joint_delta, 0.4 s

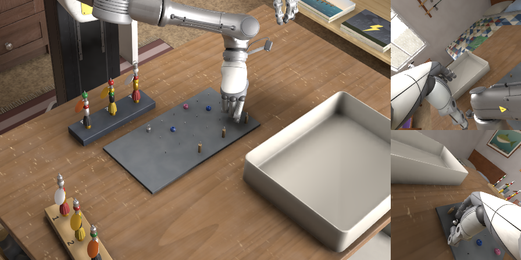R joints 105 17 -96 62 -104 85 -69, 703 61 16, 6 3 -100, 74 -67 2, 12, tips 16 30 122, 18 71 124, 7 47 80, -11 44 71. L joints 99 54 -55 100 77 -98 65, 678 137 323, 0 0 -100, -100 0 0, 104, tips 9 10 133, 25 -112 135, 6 -113 135, -11 -113 131. Torso joints 570. Camera 1686 -809 1203, -58 43 -69, 56 83 5

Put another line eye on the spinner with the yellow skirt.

R498499499501498498504499t501502500i500498500m500500500r500500500
